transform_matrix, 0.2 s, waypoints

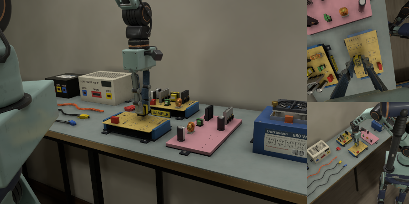R 278 468 74, -1 -1 -100, -61 -80 1, 26. Base. Camera 266 -428 350, 5 96 -28, 100 -7 -5
matrix: 0.795 -0.606 -0.005 0.278 -0.606 -0.795 -0.006 0.468 0.000 0.008 -1.000 0.074; gripper: 0.026
base: 0.000 0.000 0.000

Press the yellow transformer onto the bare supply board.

matrix: 0.796 -0.606 -0.004 0.278 -0.606 -0.795 -0.004 0.467 -0.001 0.006 -1.000 0.073; gripper: 0.001
